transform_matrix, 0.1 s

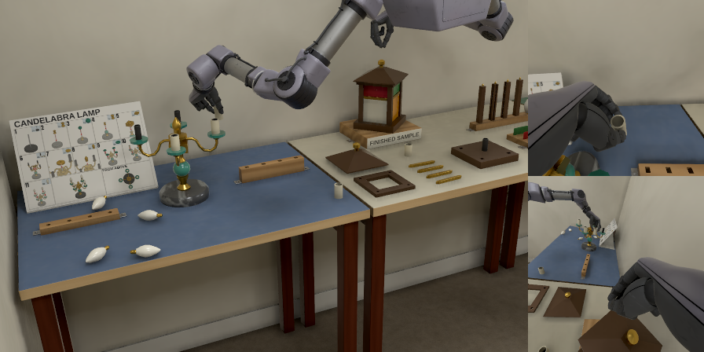R 395 -256 376, -21 25 -94, 66 75 5, 0, tips 15 41 124, 21 52 125, 5 49 125, -12 41 60, -27 39 55. L 538 391 259, -2 -50 -86, -100 3 0, 18, tips 14 -30 124, 22 -64 125, 5 -63 125, -12 -43 56, -28 -40 51. Base. Camera -996 1482 831, 71 -58 -40, -65 -75 -5
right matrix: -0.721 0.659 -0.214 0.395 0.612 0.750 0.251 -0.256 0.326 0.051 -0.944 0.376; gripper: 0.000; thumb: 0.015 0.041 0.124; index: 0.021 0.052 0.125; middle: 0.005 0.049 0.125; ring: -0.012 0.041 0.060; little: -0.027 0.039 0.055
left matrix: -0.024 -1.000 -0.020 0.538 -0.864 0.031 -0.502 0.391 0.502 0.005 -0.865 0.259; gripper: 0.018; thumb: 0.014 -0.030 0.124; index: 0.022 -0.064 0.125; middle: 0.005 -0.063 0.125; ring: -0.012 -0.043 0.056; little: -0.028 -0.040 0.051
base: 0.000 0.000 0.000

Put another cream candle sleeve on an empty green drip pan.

right matrix: -0.721 0.659 -0.214 0.395 0.611 0.750 0.251 -0.256 0.326 0.050 -0.944 0.376; thumb: 0.016 0.045 0.123; index: 0.021 0.049 0.124; middle: 0.005 0.049 0.124; ring: -0.011 0.041 0.060
left matrix: 0.044 -0.999 0.020 0.575 -0.864 -0.048 -0.502 0.424 0.502 0.005 -0.865 0.282; gripper: 0.003; thumb: 0.019 -0.054 0.115; index: 0.021 -0.050 0.120; middle: 0.005 -0.052 0.120; ring: -0.012 -0.042 0.056; little: -0.027 -0.040 0.051
